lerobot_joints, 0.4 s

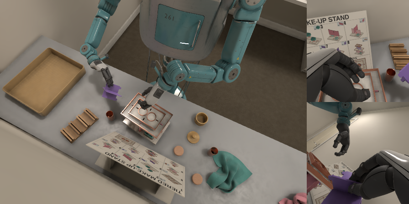R joints -15 34 -1 89 141 -52 -122, 377 -251 183, 58 57 -58, 31 50 81, 0, tips 16 41 125, 25 54 125, 9 53 126. L joints 30 10 -49 105 20 -77 71, 419 -57 233, -15 -54 -83, -98 -2 19, 24, tips 15 -27 125, 23 -66 126, 6 -66 125. Torso joints 471. Base. Camera 798 73 1009, -43 -9 -90, -31 95 6
{"right_j1.pos": -14.9, "right_j2.pos": 34.1, "right_j3.pos": -1.1, "right_j4.pos": 88.6, "right_j5.pos": 141.2, "right_j6.pos": -52.5, "right_j7.pos": -121.5, "right_grip.pos": 0, "right_thumb_x.pos": 16.4, "right_thumb_y.pos": 40.7, "right_thumb_z.pos": 124.6, "right_index_x.pos": 24.6, "right_index_y.pos": 54.4, "right_index_z.pos": 125.3, "right_middle_x.pos": 9.0, "right_middle_y.pos": 53.2, "right_middle_z.pos": 125.8, "left_j1.pos": 30.2, "left_j2.pos": 10.3, "left_j3.pos": -49.5, "left_j4.pos": 105.4, "left_j5.pos": 20.4, "left_j6.pos": -76.7, "left_j7.pos": 71.4, "left_grip.pos": 25, "left_thumb_x.pos": 15.0, "left_thumb_y.pos": -27.1, "left_thumb_z.pos": 124.6, "left_index_x.pos": 23.5, "left_index_y.pos": -66.3, "left_index_z.pos": 125.6, "left_middle_x.pos": 6.1, "left_middle_y.pos": -65.9, "left_middle_z.pos": 125.3, "t1.pos": 471.0, "forward.pos": 0.0, "left.pos": 0.0, "turn_left.pos": 0.0}

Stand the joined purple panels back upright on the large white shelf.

{"right_j1.pos": -17.7, "right_j2.pos": 24.8, "right_j3.pos": 5.8, "right_j4.pos": 91.8, "right_j5.pos": 140.8, "right_j6.pos": -52.4, "right_j7.pos": -109.0, "right_grip.pos": 0, "right_thumb_x.pos": 19.0, "right_thumb_y.pos": 66.4, "right_thumb_z.pos": 112.7, "right_index_x.pos": 21.1, "right_index_y.pos": 43.5, "right_index_z.pos": 121.0, "right_middle_x.pos": 5.0, "right_middle_y.pos": 39.3, "right_middle_z.pos": 117.9, "left_j1.pos": 26.6, "left_j2.pos": 11.8, "left_j3.pos": -47.3, "left_j4.pos": 107.6, "left_j5.pos": 24.7, "left_j6.pos": -72.2, "left_j7.pos": 84.0, "left_grip.pos": 25, "left_thumb_x.pos": 15.0, "left_thumb_y.pos": -27.0, "left_thumb_z.pos": 124.7, "left_index_x.pos": 23.4, "left_index_y.pos": -66.2, "left_index_z.pos": 125.6, "left_middle_x.pos": 6.0, "left_middle_y.pos": -66.1, "left_middle_z.pos": 125.4, "t1.pos": 471.3, "forward.pos": 0.0, "left.pos": -0.1, "turn_left.pos": 0.0}
